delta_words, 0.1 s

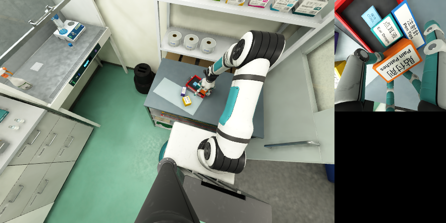R 330 835 533, 9 99 9, 74 -1 -67, 59, tips 0 -36 147, 100 -32 139, 22 31 147, -23 31 147, -100 -33 139. Base. Camera 931, 0 93 36, 100 0 0

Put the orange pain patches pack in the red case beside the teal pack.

R left 1 down 9 away 5 close 15t500505498i500500500m497496499r503497498l500500500 B500500500
